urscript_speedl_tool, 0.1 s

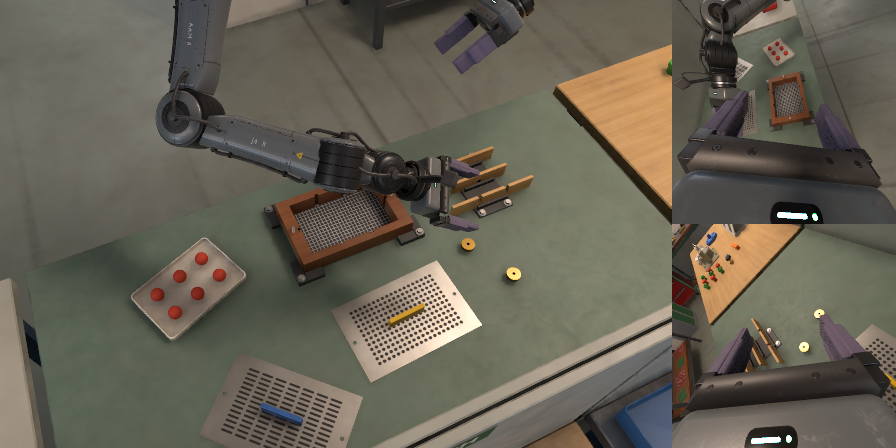R 245 874 625, 83 54 11, -7 30 -95, 94. L 210 713 836, -75 55 -36, -17 37 92, 94. Base. Camera 1087, 0 84 55, 100 0 0

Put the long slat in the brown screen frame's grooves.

speedl(in_tool([-0.008, -0.160, 0.187, 0.27, -0.24, -0.63]), a=5) # right
rq_move(0) # right
speedl(in_tool([0.000, 0.000, 0.000, 0.00, 0.00, 0.00]), a=5) # left
rq_move(0) # left
set_base([0.000, 0.000, 0.00])
